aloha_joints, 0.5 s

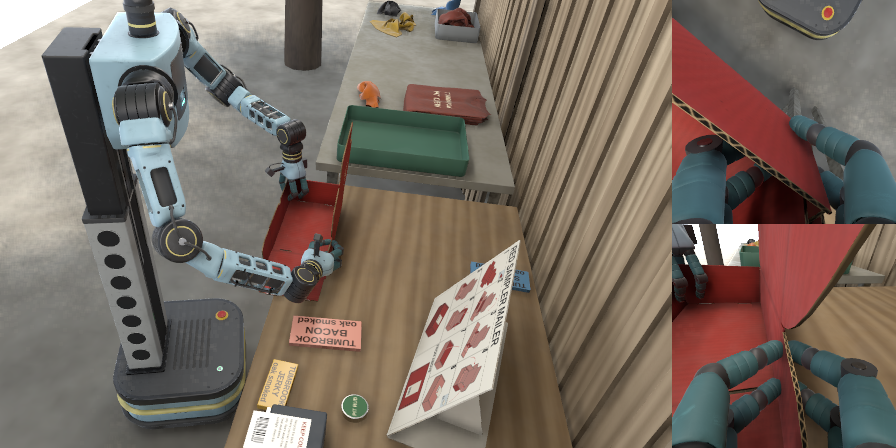R joints 6 33 -23 65 128 -54 -26, 485 -186 832, 47 85 -26, 88 -47 6, 0, tips 19 -7 128, 19 8 128, -19 6 128, -19 -9 128. L joints 28 29 -60 96 39 -83 -12, 407 101 809, 4 -6 -100, -42 91 -7, 1, tips 20 12 128, 19 -6 124, -19 -11 127, -19 15 129. Torso joints 793. Base. Camera 295 -1238 1770, 15 77 -62, 99 -14 6
[0.492, 0.502, -1.039, 1.671, 0.678, -1.453, -0.212, 0.01, 0.020, 0.012, 0.128, 0.019, -0.006, 0.124, -0.019, -0.011, 0.127, -0.019, 0.015, 0.129, 0.101, 0.573, -0.398, 1.138, 2.228, -0.940, -0.459, 0.00, 0.019, -0.007, 0.128, 0.019, 0.008, 0.128, -0.019, 0.006, 0.128, -0.019, -0.009, 0.128, 0.793, 0.000, 0.000, 0.000]

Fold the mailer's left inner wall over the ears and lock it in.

[0.495, 0.502, -1.041, 1.673, 0.680, -1.455, -0.221, 0.00, 0.018, 0.002, 0.124, 0.020, 0.021, 0.100, -0.018, -0.002, 0.124, -0.018, -0.013, 0.113, 0.098, 0.578, -0.401, 1.149, 2.219, -0.926, -0.457, 0.05, 0.019, -0.011, 0.128, 0.019, 0.011, 0.128, -0.019, 0.010, 0.128, -0.019, -0.012, 0.128, 0.793, 0.000, 0.000, 0.000]
